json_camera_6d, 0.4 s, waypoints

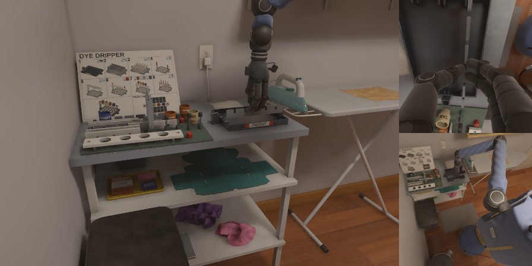R 216 -109 1070, -1 91 41, 28 40 -87, 0, tips 0 -12 176, 15 10 178, -15 10 178. Base. Camera 402, 0 -92 -39
{"arm": {"position": [0.216, -0.109, 1.070], "rotation": [0.959, -0.105, 0.265, 0.285, 0.398, -0.872], "gripper": 0.000, "thumb": [0.000, -0.012, 0.176], "index": [0.015, 0.010, 0.178], "middle": [-0.015, 0.010, 0.178]}, "base": [0.000, 0.000, 0.000]}

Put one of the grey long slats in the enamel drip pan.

{"arm": {"position": [0.215, -0.106, 1.072], "rotation": [0.959, -0.103, 0.264, 0.283, 0.395, -0.874], "gripper": 0.000, "thumb": [0.000, 0.009, 0.165], "index": [0.015, -0.005, 0.171], "middle": [-0.015, -0.006, 0.171]}, "base": [0.000, 0.000, 0.001]}
